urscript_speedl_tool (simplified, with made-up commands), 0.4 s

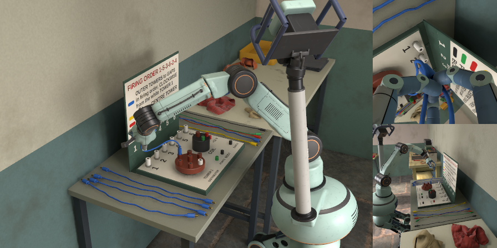R -171 825 1433, -16 71 68, -15 -70 70, 0, tips 0 1 125, 11 1 135, -9 2 136. Base. Camera 1048, 0 47 89, 100 0 0

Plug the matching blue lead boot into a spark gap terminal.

speedl(in_tool([0.098, -0.084, -0.010, -0.01, -0.41, 0.40]), a=5)
rq_move(247)
set_thumb([0.000, 0.003, 0.000])
set_index([0.000, 0.000, 0.000])
set_middle([0.000, 0.000, 0.000])
set_base([0.000, 0.000, 0.000])
